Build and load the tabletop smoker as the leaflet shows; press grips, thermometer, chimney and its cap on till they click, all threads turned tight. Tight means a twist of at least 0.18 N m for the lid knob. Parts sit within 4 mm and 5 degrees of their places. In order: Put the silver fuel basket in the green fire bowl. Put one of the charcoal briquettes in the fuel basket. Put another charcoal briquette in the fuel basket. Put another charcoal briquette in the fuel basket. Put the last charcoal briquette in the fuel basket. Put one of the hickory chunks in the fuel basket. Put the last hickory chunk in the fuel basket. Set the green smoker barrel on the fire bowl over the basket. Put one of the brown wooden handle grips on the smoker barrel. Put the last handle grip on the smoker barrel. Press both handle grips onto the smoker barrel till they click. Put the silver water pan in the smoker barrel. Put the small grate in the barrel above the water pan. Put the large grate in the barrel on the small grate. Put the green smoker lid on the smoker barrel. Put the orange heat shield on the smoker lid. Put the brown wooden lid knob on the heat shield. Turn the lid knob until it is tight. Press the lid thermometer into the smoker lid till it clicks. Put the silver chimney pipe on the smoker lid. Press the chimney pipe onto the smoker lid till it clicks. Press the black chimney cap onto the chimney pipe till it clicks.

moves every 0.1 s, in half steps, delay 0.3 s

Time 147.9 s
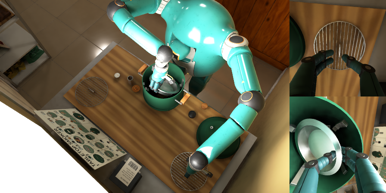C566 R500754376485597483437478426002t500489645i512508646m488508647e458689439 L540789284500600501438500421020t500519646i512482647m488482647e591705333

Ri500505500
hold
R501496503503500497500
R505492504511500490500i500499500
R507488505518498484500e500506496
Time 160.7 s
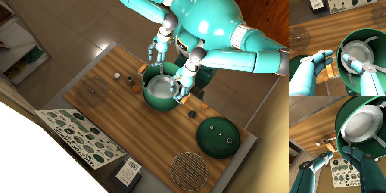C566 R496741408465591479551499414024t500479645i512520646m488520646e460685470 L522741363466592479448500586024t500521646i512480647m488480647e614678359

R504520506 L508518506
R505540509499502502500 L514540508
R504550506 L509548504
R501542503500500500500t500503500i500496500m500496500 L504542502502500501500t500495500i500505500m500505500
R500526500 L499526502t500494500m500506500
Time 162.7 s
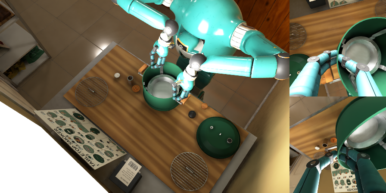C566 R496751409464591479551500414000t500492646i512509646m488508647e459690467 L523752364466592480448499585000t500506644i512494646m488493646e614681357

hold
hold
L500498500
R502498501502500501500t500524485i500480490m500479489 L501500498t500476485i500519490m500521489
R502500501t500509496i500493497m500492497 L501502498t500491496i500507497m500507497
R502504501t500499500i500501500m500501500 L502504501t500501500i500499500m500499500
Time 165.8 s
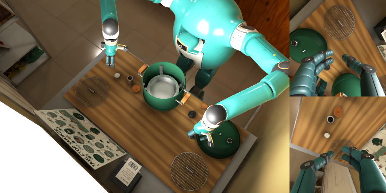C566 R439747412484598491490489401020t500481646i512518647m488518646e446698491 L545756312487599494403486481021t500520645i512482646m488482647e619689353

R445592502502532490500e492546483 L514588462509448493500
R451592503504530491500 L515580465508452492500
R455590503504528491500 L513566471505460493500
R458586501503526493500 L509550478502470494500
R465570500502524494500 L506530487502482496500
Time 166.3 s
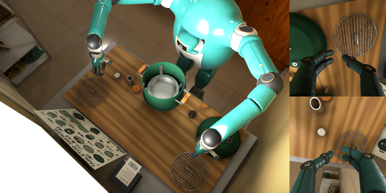C566 R422769413493600497459494409020t500481646i512518647m488518646e444709487 L550780301496600499424496435021t500520645i512482646m488482647e609699348

R474552500502518496500
R485532500501510498500
R493514501 L500498500
hold
R502500501500500500500
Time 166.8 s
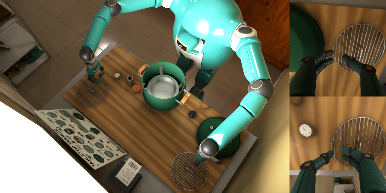C566 R413788413499600500440500420020t500481646i512518647m488518646e444721481 L552790297499600501438501421021t500520645i512482646m488482647e603706346

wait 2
B501500500
B510500500
B525501501
B538501502
B542501502
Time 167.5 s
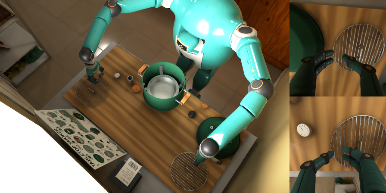C566 R412789413499600500440500420020t500481646i512518647m488518646e444722480 L551789297499600501438500422021t500520645i512482646m488482647e603706346

B536501501
B521501501
hold
hold
R503496503
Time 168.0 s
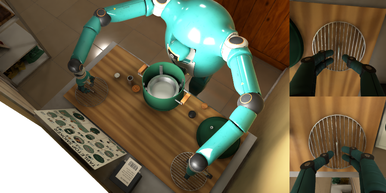C566 R399790397500600501440501420020t500481646i512518647m488518646e432723466 L539790282500600502438501421021t500520645i512482646m488482647e591706333

hold
hold
hold
hold
hold
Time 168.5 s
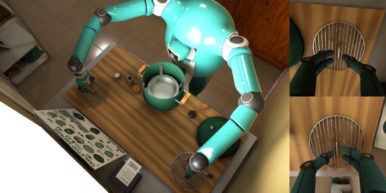C566 R400789398499600500440500420020t500481646i512518647m488518646e431722465 L540790283499600501439501421021t500520645i512482646m488482647e591706332

hold
L498504499
L496520500
L492540499
L494548499
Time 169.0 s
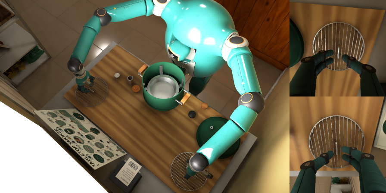C566 R400789398499600500440500420020t500481646i512518647m488518646e431722465 L540790283499600501439501421021t500520645i512482646m488482647e591706332

L496540498t500497500i500504500m500504500
L500524500t500496500i500505500m500505500
L500510500m500505500
Lt500496500i500505500m500505500
Lt500496500i500505500m500505500
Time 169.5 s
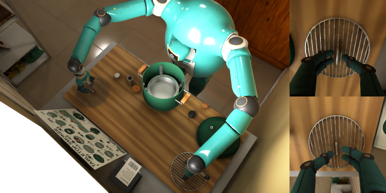C566 R400789398499600500440500420020t500481646i512518647m488518646e431722465 L539799282499600501439501421018t500518645i512483647m488483647e588711330

Lt500496500i500505500m500505500
Lt500496500i500505500m500505500
Lt500496500i500505500m500505500
Lt500496501i500505500m500501500
Lt500501500i500501499m500501499
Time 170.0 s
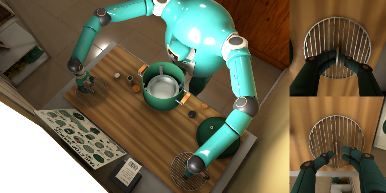C566 R400789398499600500440500420020t500481646i512518647m488518646e431722465 L539800282499600501439501421005t500512645i512490647m488490647e588711330

Lt500497498i500502498m500504498
L499496502t500494496i500504497m500506497
L498474504500502500500t500491496i500506498m500507498
L496446509500506500500m500506498
L491426527499518502500t500494498
L487416545500530500500i500505498m500505498
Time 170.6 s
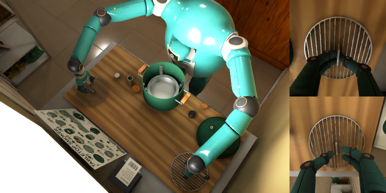C566 R400789398499600500440500420020t500481646i512518647m488518646e431722465 L539800282499600501439501421000t500510645i512493646m488493646e588711330

L484410552500534500500
L482408553500534500500e521448518
R500500500 L482410553500536500500e516452518
L483410554501536498500e514456519
L483410556501536498500e510462517
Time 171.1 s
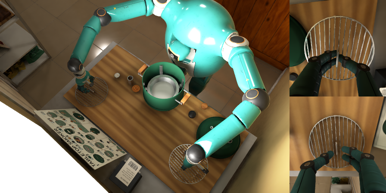C566 R400789398499600500440500420020t500481646i512518647m488518646e431722465 L536780291499600501425500434000t500507644i512496646m488496646e594700333

L481412559502536501500e507462518
L478422567502538501500
L476432575500540500500
L472446586501540498500
L469458591501538498500
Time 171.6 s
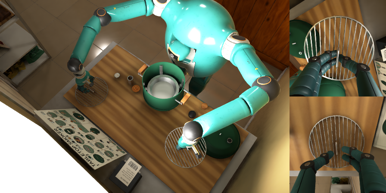C566 R400788398499600500440500420020t500481646i512518647m488518646e431722465 L531756306500600501407500463000t500507644i512496646m488496646e599688339

L469474598500538500500
L469488602502538501500e486478512
L467496601502536501500e475478513
L467498601500536500500e468482514
L467500601500536500500e466482514
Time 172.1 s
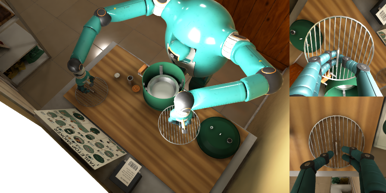C566 R400789398499600500440500420020t500481646i512518647m488518646e431722465 L524743329500600500400500500000t500507644i512496646m488496646e598681343

L467500601502536501500e461482516
L467494601502534501500
L469498602503534499500
L469500598501534498500
L470500589500532500500
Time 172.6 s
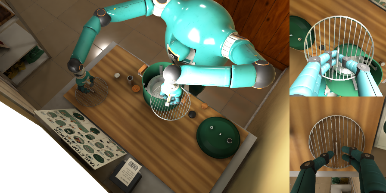C566 R400789398499600500440500420020t500481646i512518647m488518646e431722465 L515742357500600500406500534000t500507644i512496646m488496646e589675347

L477500573502526501500e459486524
L484498552502518501500
L493498527
hold
hold
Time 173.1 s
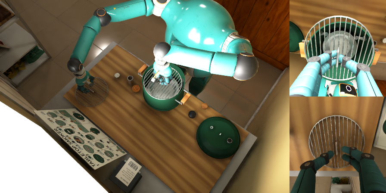C566 R400789398499600500440500420020t500481646i512518647m488518646e431722465 L508742382502600500420501560000t500507644i512496646m488496646e575671352

hold
L506518501496500498500
L512536503495500496500
L512540503495500496500
L507536503497500497500
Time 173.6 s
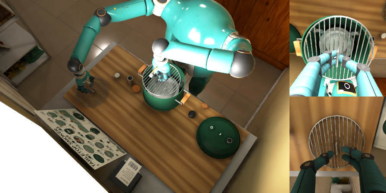C566 R400789398499600500440500420020t500481646i512518647m488518646e431722465 L507742385501600501422501562000t500507644i512496646m488496646e573670354

L504534502
L502534501
L500540500
L500548500e483510499
L500548500e484512497
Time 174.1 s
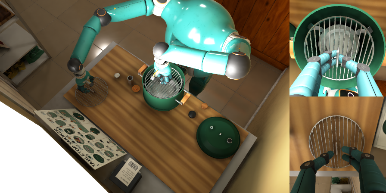C566 R400789398499600500440500420020t500481646i512518647m488518646e431722465 L509752386504600497422505562000t500507644i512496646m488496646e570673353

L500542500t500497499i500503499m500503499e485516494
L500528500t500499500i500501500m500501500e491510496
Lt500501500i500499500m500499500
L500496500t500502500i500498500m500498500
L500496500t500503500i500496500m500497500
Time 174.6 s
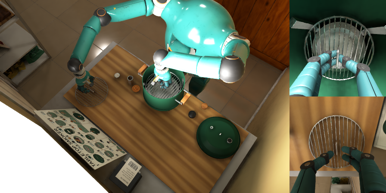C566 R400789398499600500440500420020t500481646i512518647m488518646e431722465 L509764386504600497422505562000t500507644i512496646m488496646e566676352

L500496500t500504500i500495500m500496500
Lt500511501i500488500m500488500
L500498500t500511501m500488500
Lt500506501i500493501m500492501
L500496500m500497500
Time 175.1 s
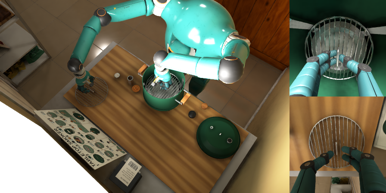C566 R400789398499600500440500420020t500481646i512518647m488518646e431722465 L509765386504600497422505562001t500510644i512492646m488492646e566677352

L500474500
L500448496
L505436478
L515436454
L521440431502500501500
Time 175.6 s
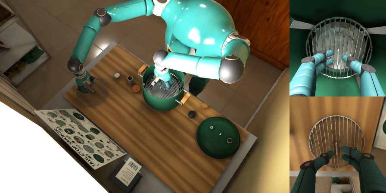C566 R400789398499600500440500420020t500481646i512518647m488518646e431722465 L509763386504600497422505562019t500519645i512482647m488482646e567676352

L528446414e568502479
L531464402502500501500t500501500e568510479
L533482399
L534496397500500500500
L534502397500500500500
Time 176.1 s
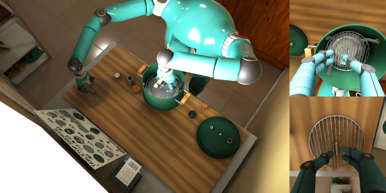C566 R400789398499600500440500420020t500481646i512518647m488518646e431722465 L513746372503600499422504562019t500519645i512482647m488482646e581674348

L530524406502500501500
L524546423e528530481
L516558452e514520488
L506554481499500502500
L502532496
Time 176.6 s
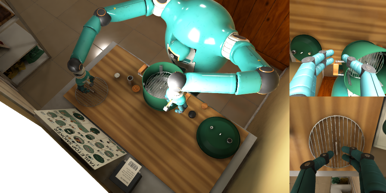C566 R400789398499600500440500420020t500481646i512518647m488518646e431722465 L522746345502600501422501563020t500519645i512482647m488482646e596682342

L500512500
hold
L499500502
R500504500
R500522504
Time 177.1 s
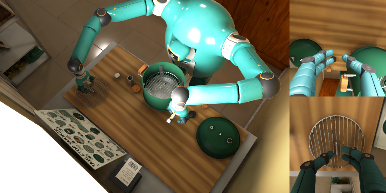C566 R400789398499600500440500420020t500481646i512518647m488518646e431722465 L524756338501600501422501562020t500519645i512482647m488482646e598685340

R499540508
R499546508498498499500
R501540503t500504500i500496500m500496500
R500524500t500505500i500495500m500495500
R500510500t500505500
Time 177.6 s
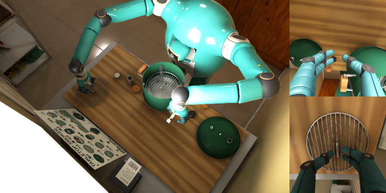C566 R400794399499600500440500420020t500481646i512518647m488518646e431725465 L524756338501600501422501562020t500519645i512482647m488482646e598685340

Rt500505500i500495500m500495500
Rt500505500i500495500m500495500
Rt500505500i500495500m500495500
Rt500505500i500495500m500495500
Rt500505500i500495500m500495500
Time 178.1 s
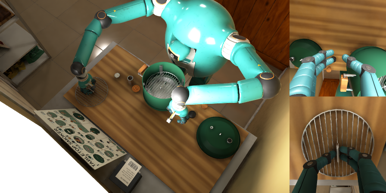C566 R400799399500600500441500419008t500487646i512512647m488513647e431728466 L524756338501600501422501563020t500519645i512482647m488482646e598685340

Rt500501500i500499500m500499500
Rt500504498i500497498m500497498
Rt500507496i500495497m500495497
R500494500t500509495i500493497m500494497
R504472500499498502500
R512446498499494502500t500505498m500495498
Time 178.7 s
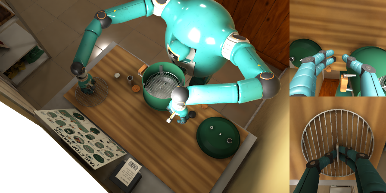C566 R400799399500600500441500419000t500491646i512508647m488508647e431728466 L524756338501600501422501562020t500519645i512482647m488482646e598685340

R528424495500484500500
R544414493501472498500e500450511
R555408493502466501500i500495498
R557408494502466501500
R558406492500466500500 L500498500
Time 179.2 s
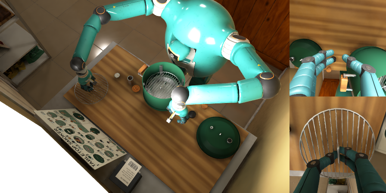C566 R404787399499600499448499415000t500495644i512506646m488506645e430723468 L524756338501600501422501563020t500519645i512482647m488482646e598685340

R558408492501466498500
R558410492501466498500
R562412492500466500500e513454495
R571420491500464500500
R580428491501462498500
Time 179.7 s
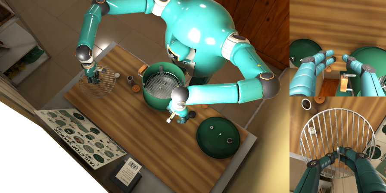C566 R420762397499600500478499402000t500495644i512506646m488506645e431710470 L524756338501600501422501563020t500519645i512482647m488482646e598686340

R590446489501462498500
R599460488500462500500
R603476488502464501500
R607486489501464498500e517482470
R608496488501466498500e519484467
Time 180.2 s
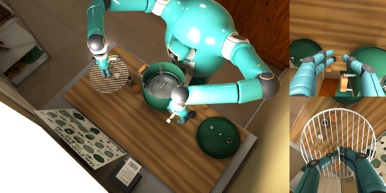C566 R441743394499600499513499401000t500495644i512505646m488506645e435700468 L524756338501600501422501562020t500519645i512482647m488482646e598686340

R608498488501466498500
R608500488501466498500
R608498488500466500500
R608500488500466500500
R608500488499466497500e538490447
